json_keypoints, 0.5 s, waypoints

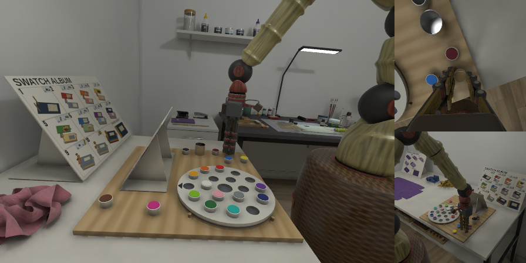R 459 19 49, 0 0 -100, 7 -100 0, 26. Base. Camera 334 701 299, 35 -89 -28, -92 -38 8
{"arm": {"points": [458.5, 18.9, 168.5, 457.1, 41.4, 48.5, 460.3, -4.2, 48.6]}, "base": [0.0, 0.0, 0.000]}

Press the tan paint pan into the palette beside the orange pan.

{"arm": {"points": [455.5, 83.1, 205.9, 454.7, 101.4, 85.9, 457.3, 64.5, 85.9]}, "base": [0.3, 0.2, 0.000]}
